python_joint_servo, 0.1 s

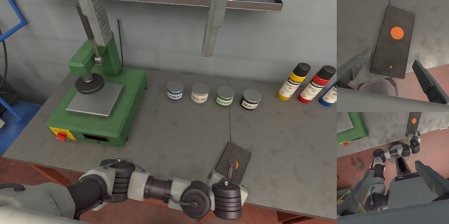R joints 170 -2 -112 92 -52 79 -163, 303 60 1507, 0 0 -100, 0 -100 0, 104. L joints 32 1 -92 100 12 -85 61, 378 -162 926, 53 -22 -82, -38 -92 0, 104. Torso joints 900. Camera 128 13 1605, 61 11 -78, 18 -98 0
right.servo_j([2.964, -0.033, -1.950, 1.599, -0.899, 1.374, -2.845])
right.gripper.move(0.104)
left.servo_j([0.563, 0.021, -1.608, 1.738, 0.213, -1.491, 1.066])
left.gripper.move(0.104)
torso.move(0.900)

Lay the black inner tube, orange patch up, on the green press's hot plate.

left.servo_j([0.555, 0.029, -1.635, 1.684, 0.223, -1.430, 1.082])
